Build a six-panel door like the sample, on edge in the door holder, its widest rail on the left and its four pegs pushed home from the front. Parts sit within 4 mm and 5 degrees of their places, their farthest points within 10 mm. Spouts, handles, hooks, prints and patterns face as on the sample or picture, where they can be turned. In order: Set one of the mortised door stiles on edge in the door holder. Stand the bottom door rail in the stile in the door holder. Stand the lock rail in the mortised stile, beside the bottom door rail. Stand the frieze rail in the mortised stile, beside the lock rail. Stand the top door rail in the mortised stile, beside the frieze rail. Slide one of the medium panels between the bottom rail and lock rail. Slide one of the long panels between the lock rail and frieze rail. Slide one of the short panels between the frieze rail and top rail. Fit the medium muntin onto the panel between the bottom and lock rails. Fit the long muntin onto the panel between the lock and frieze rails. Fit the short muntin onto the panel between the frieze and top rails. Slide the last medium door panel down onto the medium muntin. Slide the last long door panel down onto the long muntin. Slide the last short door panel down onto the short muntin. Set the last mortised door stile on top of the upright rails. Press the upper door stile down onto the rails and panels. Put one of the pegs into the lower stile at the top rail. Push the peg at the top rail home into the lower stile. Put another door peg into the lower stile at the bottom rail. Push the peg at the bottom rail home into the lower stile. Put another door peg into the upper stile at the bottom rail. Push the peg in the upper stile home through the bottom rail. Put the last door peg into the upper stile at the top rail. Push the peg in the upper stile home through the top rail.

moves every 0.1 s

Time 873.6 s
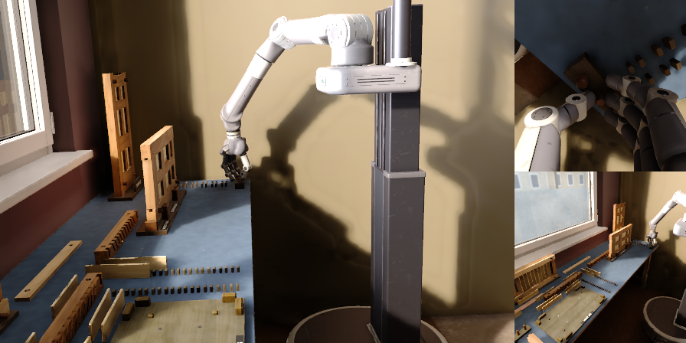C512 R478613798506598519421493561012t500481676i530515678m500517678r470517678e531467765

Rt500499500i500495500r500496500
Ri500495500m500500499r500496500
Ri500495500r500496500
Ri500495500r500496500
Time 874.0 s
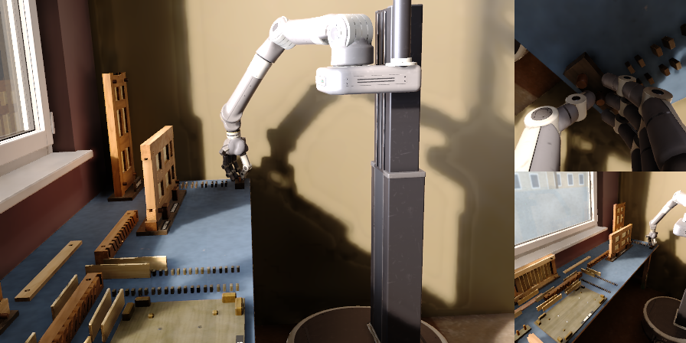C512 R478613798506598519421493561013t500481676i530510678m500517678r470512678e531467765

Rr500496500
Rr500496500
Rt500502499r500500499
Rt500507498i500497498m500497499r500499499
Rt500511496i500494497m500495498r500497498
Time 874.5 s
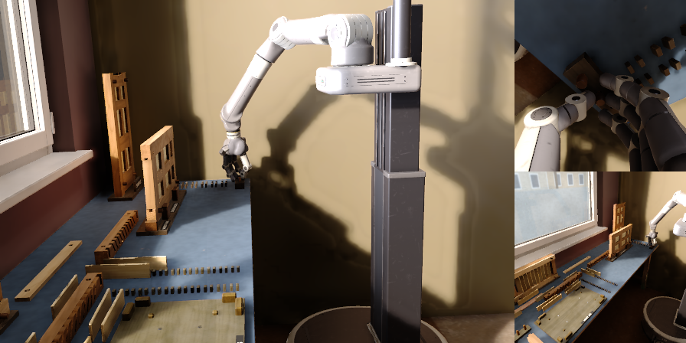C512 R478613798506598519421493561013t500482675i530508678m500517678r470509677e531467765

Rt500511496m500494498
Rt500505498i500495498r500499500
Rt500506498i500494498m500493498r500499500
Rm500492498
Rt500508497i500493497m500491497r500498499
hold
R501499500
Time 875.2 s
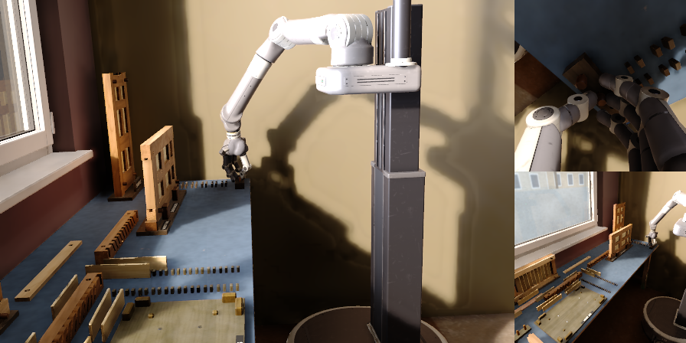C512 R478613798506598519421493561010t500484675i530507678m500517678r470505676e531467765

R501492500
R502482500500500499500
R506472498502502498500t500506498i500497499m500492497
R512468495503504496500t500502499i500502501m500493498r500502501
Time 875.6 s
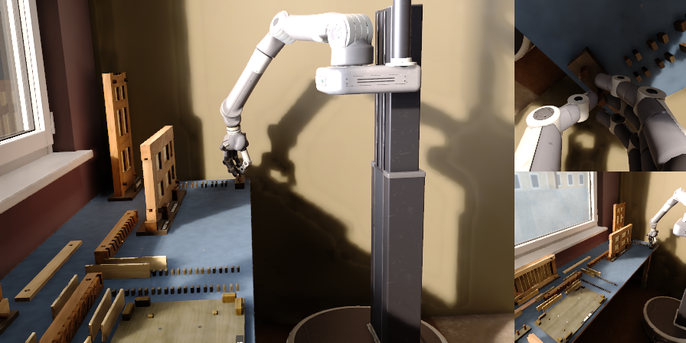C512 R479606798507598521422493562010t500485675i530501675m500518678r470505676e531460765

R522476492505506492500
R532487490508509489500t500503499
R535492489510510488500t500505498i500500501m500492497
R533492489511510489500t500506498i500499500r500499500
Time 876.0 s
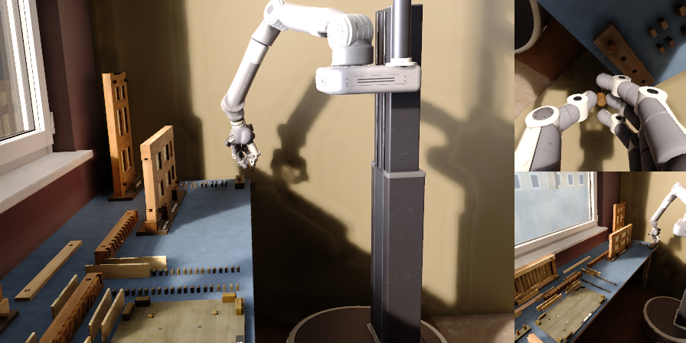C512 R492598794523593530429495571011t500484675i530503677m500518678r470507676e525450758

R530490491513509490500t500508497i500498499m500492497
R526488493515507492500t500509497i500498499m500491497r500498499
R520486495516506494500t500508497
R515485497517504496500
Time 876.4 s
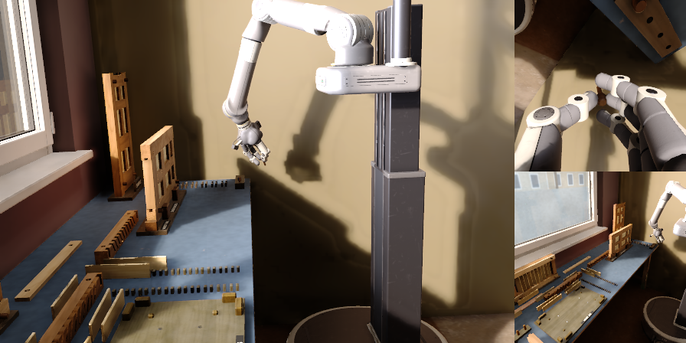C512 R504593792536581546437486576010t500485675i530501676m500518678r470505676e514445747

R511484498518503498500i500499500m500489497r500499500
R508483498518502499500m500489496
R504483497518500500500
R501483496518499501500
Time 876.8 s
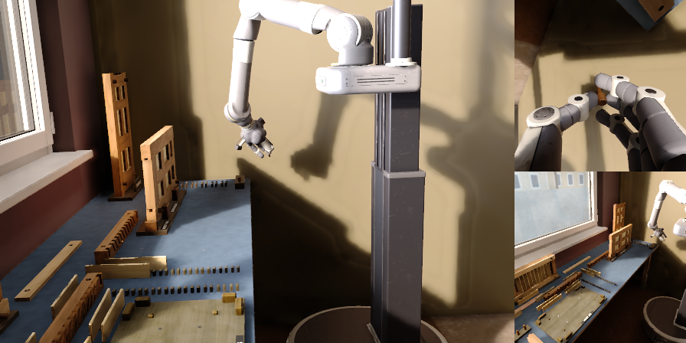C512 R508585792538566565439465571010t500485675i530501676m500518678r470504676e503443733

R496484494517498503500
R491485492516496505500
R486485491516494507500
R482486490515493509500
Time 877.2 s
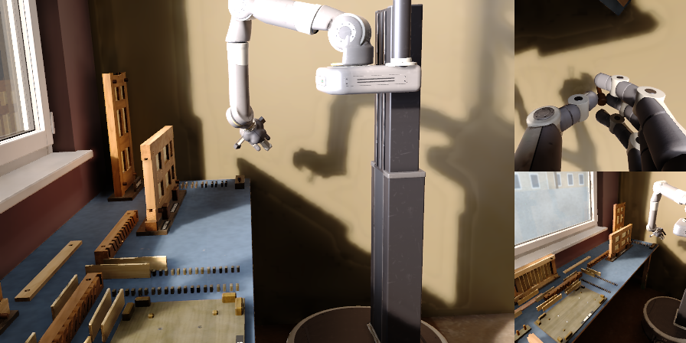C512 R504577789528551581439444556010t500485675i530501676m500518678r470504676e494445718

R480487489513492509500
R478488487512491510500
R476489485511490510500e488507471
R476489482510490510500
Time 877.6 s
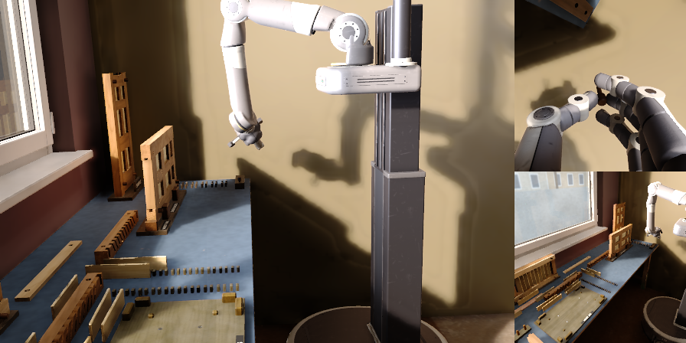C512 R494571783509538592444426536010t500485675i530501676m500518678r470504676e488447704

R474490480509490511500
R473491477507489512500
R473492473506488512500e493508469
R472493471505487511500e494509468
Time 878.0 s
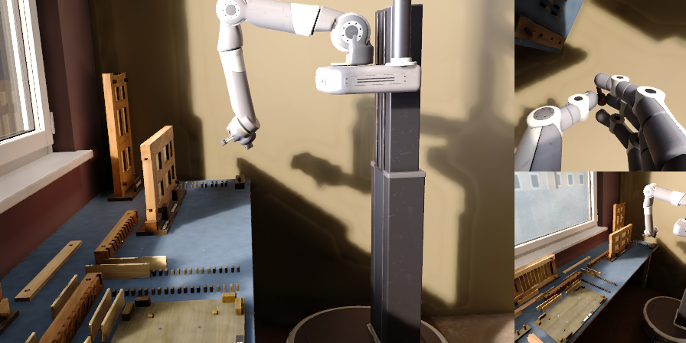C512 R482567773486528595454413519010t500485675i530501676m500518678r470504676e485450690

R471494469504487511500e495509468
R470495467503486511500e497509471
R472496465502486511500
R472496463501486511500
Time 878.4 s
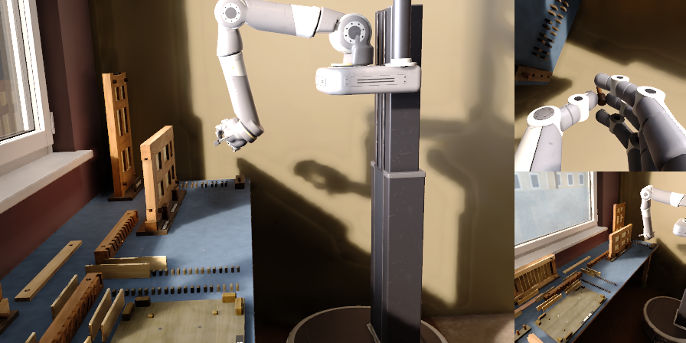C512 R469564757463520591467406507010t500485675i530501676m500518678r470504676e484454676

R472496461500486511500
R474497459500485510500e501511470
R475498458500485509500e502511471
R477498457499486509500t500507498m500488496r500499500e503509471
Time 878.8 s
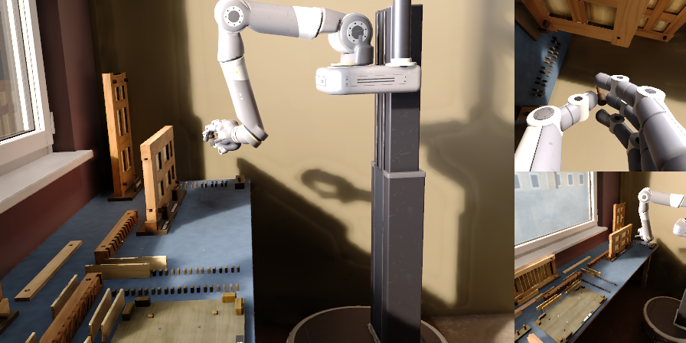C512 R457563738441514580481402503010t500485675i530501676m500518678r470504676e485458662

R479498456498486509500e505510469
R480499455498486508500t500505498m500489496r500500501e506510470
R481499454498486507500t500507498m500488496r500500501e506507474
R483499454497487507500t500503499i500501500m500490496r500502500e507507475
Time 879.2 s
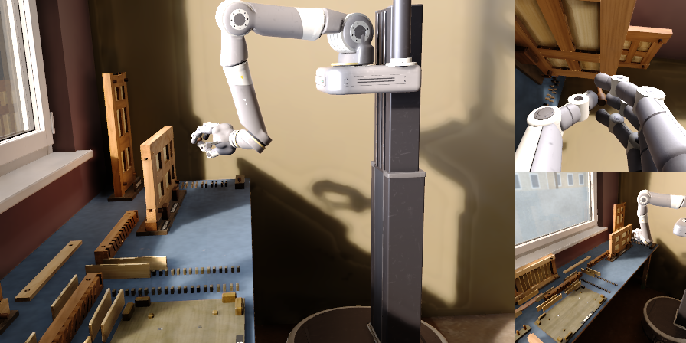C512 R448562717424508565492400504010t500485675i530501676m500518678r470504677e488461649

R484499454497487507500t500504499m500489496r500501500e508508474
R485499453498486506500t500504499m500490497e509509474
R486499452498487506500t500502499i500502501m500493498r500502501e509507476
R488500452497487505500t500503499e510507477
